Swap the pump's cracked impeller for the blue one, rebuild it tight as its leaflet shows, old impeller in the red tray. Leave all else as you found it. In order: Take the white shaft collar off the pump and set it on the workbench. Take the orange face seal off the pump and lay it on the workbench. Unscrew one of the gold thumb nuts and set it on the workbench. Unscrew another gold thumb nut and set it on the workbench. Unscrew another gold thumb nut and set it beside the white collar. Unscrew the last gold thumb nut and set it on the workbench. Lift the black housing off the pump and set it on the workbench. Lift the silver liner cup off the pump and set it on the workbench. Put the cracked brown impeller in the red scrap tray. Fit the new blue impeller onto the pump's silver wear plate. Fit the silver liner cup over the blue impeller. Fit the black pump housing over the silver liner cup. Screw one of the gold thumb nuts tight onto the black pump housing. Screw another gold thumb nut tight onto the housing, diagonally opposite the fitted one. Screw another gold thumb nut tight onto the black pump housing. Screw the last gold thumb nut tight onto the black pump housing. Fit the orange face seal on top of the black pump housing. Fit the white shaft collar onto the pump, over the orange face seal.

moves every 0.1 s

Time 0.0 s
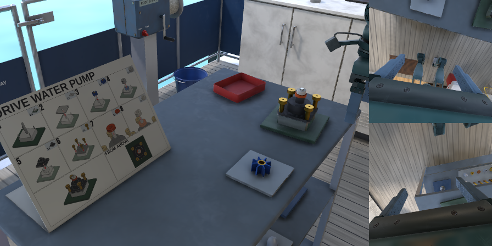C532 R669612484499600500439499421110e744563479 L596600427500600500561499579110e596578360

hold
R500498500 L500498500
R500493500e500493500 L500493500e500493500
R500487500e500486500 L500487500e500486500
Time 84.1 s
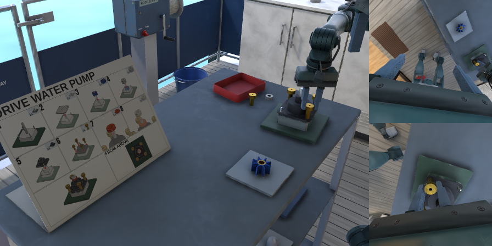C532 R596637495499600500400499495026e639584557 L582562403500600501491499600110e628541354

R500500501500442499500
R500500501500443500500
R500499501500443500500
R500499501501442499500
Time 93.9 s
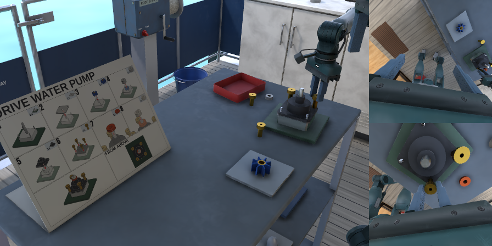C532 R607637513499600500457500590026e660582567 L582562403500600501491499600110e628541354

R501500501501440499500
R501500501501440499500
R501499501500440499500e499497501
R501499502500440499500
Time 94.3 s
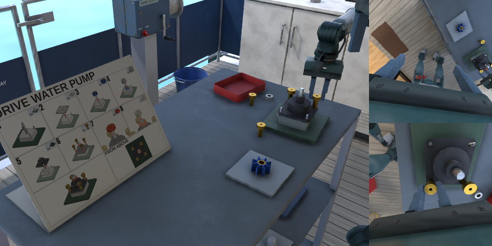C532 R607637513499600500403499523026e660582567 L582562403500600501491499600110e628541354

R500499502500441499500
R500499502500441500500
R500499502500440500500
R500499501500440500500
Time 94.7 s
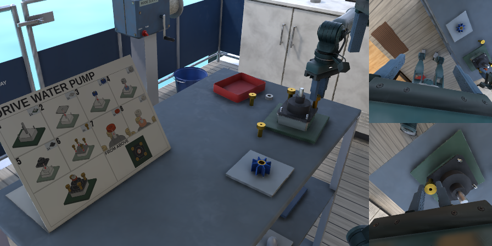C532 R607637513499600499421499438026e660582567 L582562403500600501491499600110e628541354

R500499501500441500500
R500499501500441500500
R499499501500440500500
R499499501500440500500
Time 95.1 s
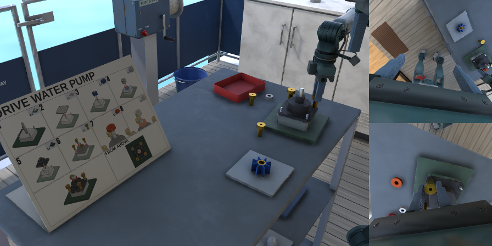C532 R607637513499600500499500400026e661582567 L582562403500600501491499600110e628541354

R499499501500445500500
R499499501500466500500
R499499500500488500500
R499499500500498500500
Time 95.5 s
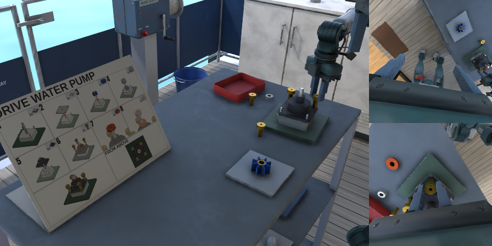C532 R607637513499600500540500408026e660582567 L582562403500600500491499600110e628541354

hold
R499499500500504500512
R499499500500525500500
R500500500500548500500
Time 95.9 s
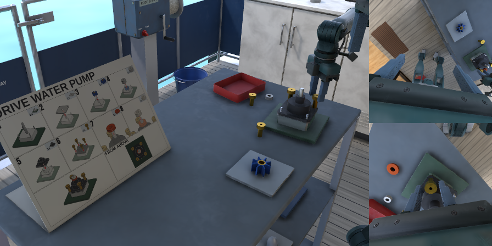C532 R607637513499600500516500401038e660582567 L582562403500600500491499600110e628541354

R501501500500558500500
R500500500500559500500
R500500500501560500500
R500500500501560500500
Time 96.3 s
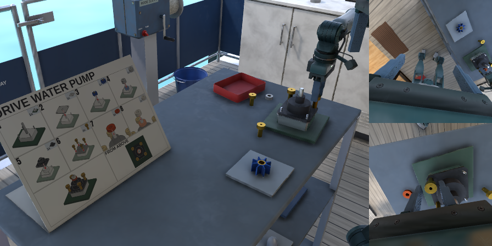C532 R607637513500600500433500426038e660583567 L582562403500600500491500600110e628541354

R500500500500560501500
R500500500500560501500
R500500500500560500500
R500500500500559500500
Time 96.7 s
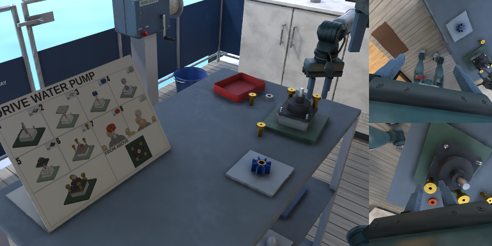C532 R607637513500600500400500506038e660583567 L582562403500600500491499600110e628541354

R500500500500559501500
R500500500500560501500
R500499500500560500500
R500499500500560500500e499497501
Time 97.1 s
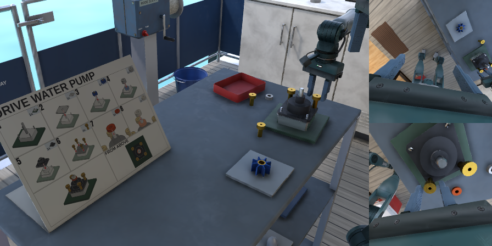C532 R607637513500600500443500582038e660583567 L582562403500600500491500600110e628541354

R500500500501559500500
R500500500501559501500
R500500500500560501500
R500500500500560500500
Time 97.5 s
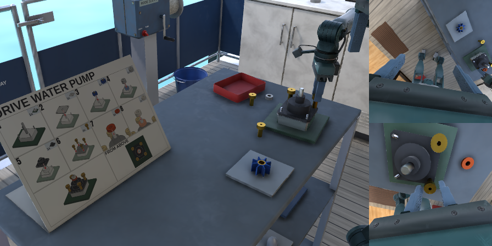C532 R607637513499600500528500596038e660583567 L582562403500600500491500600110e628541354

R500500500500559500500
R500500499500560500500
R500500500500560500500
R500500500501560500500
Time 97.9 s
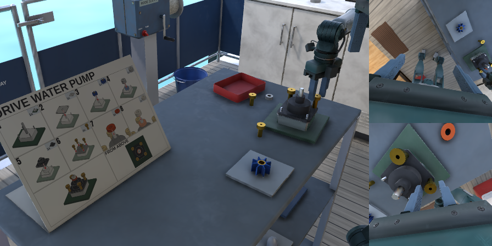C532 R607637513500600500593500538038e660583567 L582562403500600501491499600110e628541354

R500500500501559500500
R500500500500555501478
R500500500500535501500
R500500500500512500500
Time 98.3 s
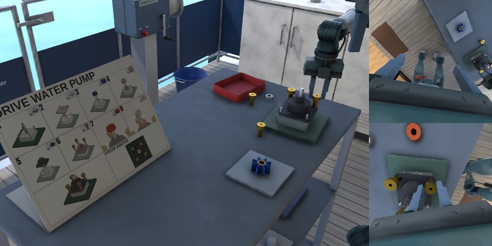C532 R607637513499600500597501475027e660583567 L582562403500600500491500600110e628541354

hold
R500500500
hold
R500500500500496500500
R500500500500475499500
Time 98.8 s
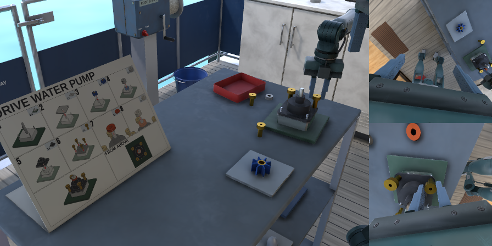C532 R607637513499600500597501477026e660583567 L582562403500600500491500600110e628541354

R500500500500453499500e499498501
R500500500500443499500
R500500500500440499500
R500500500500440499500
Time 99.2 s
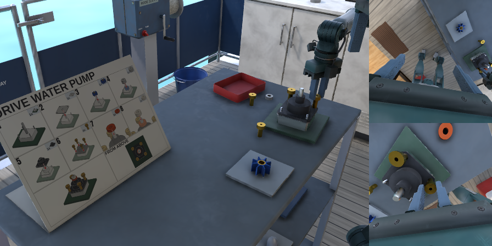C532 R607637513499600500585501553026e660583567 L582562403500600500491500600110e628541354

R501500500500440499500
R501500500500440499500
R501500500500440499500
R501500500500440499500
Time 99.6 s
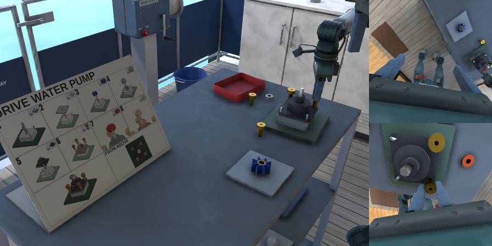C532 R607637513499600500512500599026e660583567 L582562403500600501491499600110e628541354

R501500501500441499500
R501500501500441499500
R501500501500440499500
R501500501500440499500e499496501
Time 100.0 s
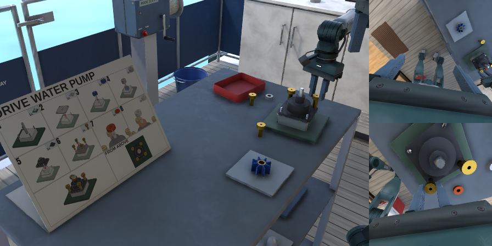C532 R607637513499600500430499571026e660583567 L582562403500600501491499600110e628541354

R501500501500440499500
R501500501500440499500
R500500502500440499500
R500500502500441499500
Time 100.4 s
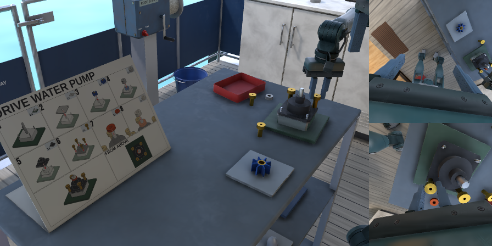C532 R607637513499600500401499489026e660582567 L582562403500600501491499600110e628540354

R500500502500441499500
R500500502500440499500
R500500501501441500500
R499500501501441500500
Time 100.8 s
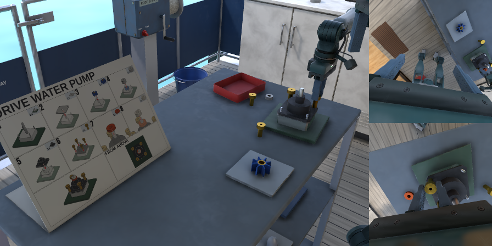C532 R607637513499600499445499416026e661583567 L582562403500600501491499600110e628541354

R499500501500440500500
R499499501500440500500
R499499501500444500500
R499500501500465500500
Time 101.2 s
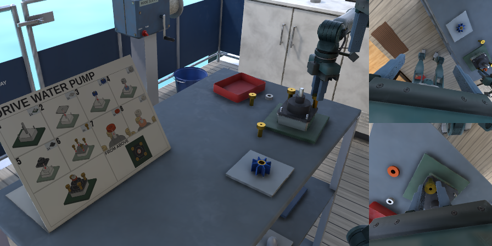C532 R607637513499600500529500404026e661583567 L582562403500600501491499600110e628541354

R499500500500487500500
hold
hold
R499500500500525500512
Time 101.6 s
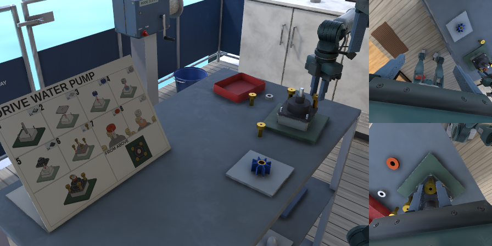C532 R607637513499600500540500408026e660583567 L582562403500600501491499600110e628540354

R499500500500550500500
R500500500500559500500
R501500500500560500500
R501500500500560500500e499497501
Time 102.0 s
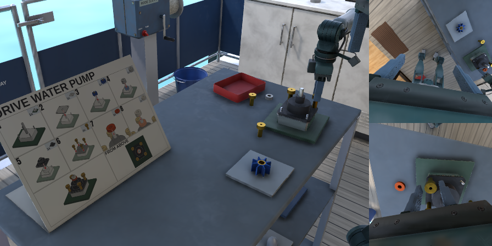C532 R607637513499600500461499408038e660583567 L582562403500600500491500600110e628540354

R500500500501560500500
R499499500501560500500
R500500500500559500500
R500500500500559501500
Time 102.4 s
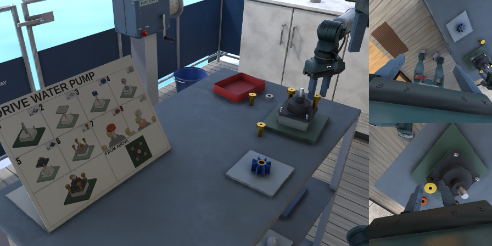C532 R607636513500600500404500472038e660583567 L582562403500600500491500600110e628541354

R500500500500560501500
R500500500500560501500
R500500500500559500500
R500500500500560500500
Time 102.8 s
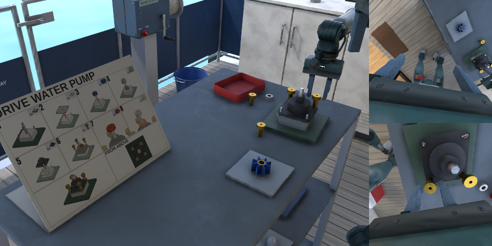C532 R607636513499600500418499558038e660583567 L582562403500600500491500600110e628541354

R500500500501560500500
R500500500501560500500
R500500500500559501500
R500500500500559501500e500496501
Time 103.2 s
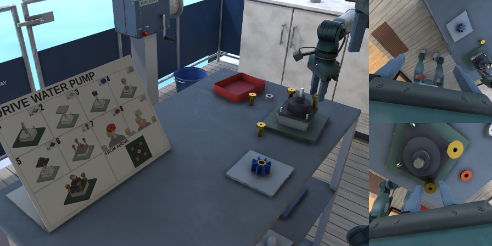C532 R607636513499600500494500600038e660583567 L582562403500600500491499600110e628541354

R500500500500560500500
R500500500500560500500
R501501500500560500500
R500500500501560500500
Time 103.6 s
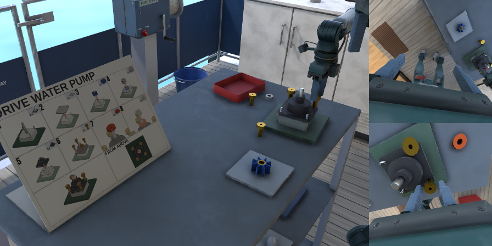C532 R607637513500600500574500567038e660582567 L582562403500600501491499600110e628541354

R500499500501560500500
R500500500500559500500
R500500500500555501478
R500500500500535500500
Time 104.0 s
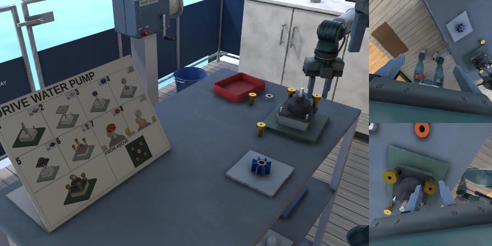C532 R607636513500600500599500486033e660583567 L582562403500600500491499600110e628541354

R500500500500513500500
hold
R500500500500496500500
R500500500500475500500
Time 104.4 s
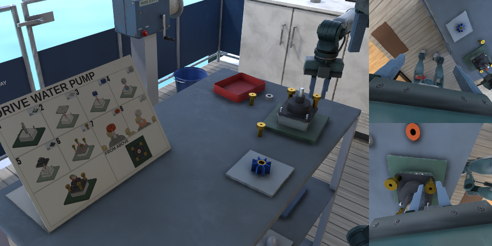C532 R607636513500600500597500477026e660583567 L582562403500600501491499600110e628541354

R500500500500452500500
R500500500500442500500
R500500500500441499500
R500500500500440499500
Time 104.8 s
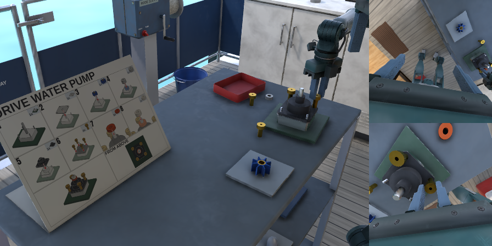C532 R607636513499600500585501553026e660583567 L582562403500600500491500600110e628541354

R500500500500440499500
R501500500500441499500e499497501
R501500501500441499500
R501500501500440499500
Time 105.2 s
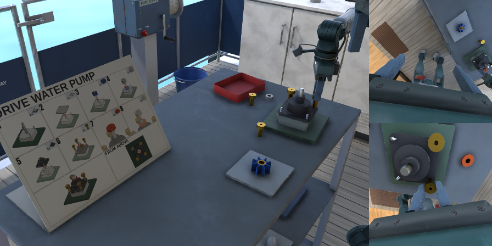C532 R607636513499600500512500599026e660582567 L582562403500600501491499600110e628541354

R501500501500440499500
R500500501500440499500
R500500501500440499500
R500500501500440500500
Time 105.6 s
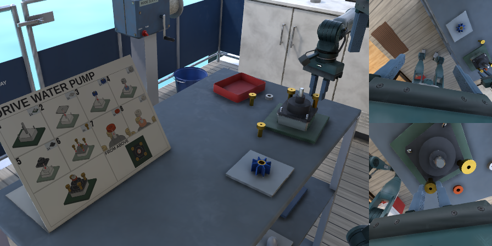C532 R607636513499600500430499572026e660583567 L582562403500600501491499600110e628541354

R500500501500440500500
R500500501500441499500
R500500501500441499500
R500500501500440499500
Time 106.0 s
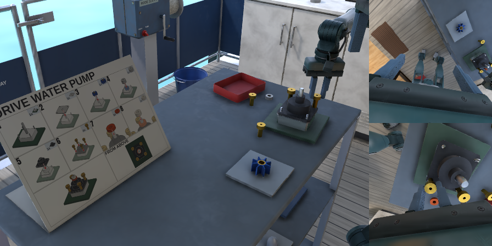C532 R607636513499600500400499490026e660583567 L582562403500600501491499600110e628541354

R500500501500440499500
R500500501500440499500
R500500501500441499500e499497501
R500500501500441499500
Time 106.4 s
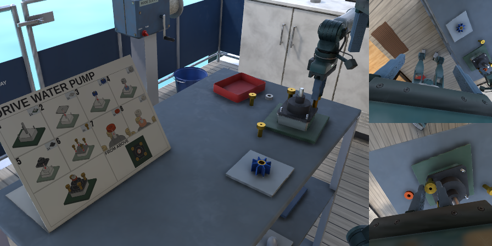C532 R607636513499600499446499416026e661582567 L582562403500600501491499600110e628541354

R500500501500440499500
R500500501500440500500
R500500501500444500500
R500500501501465500500
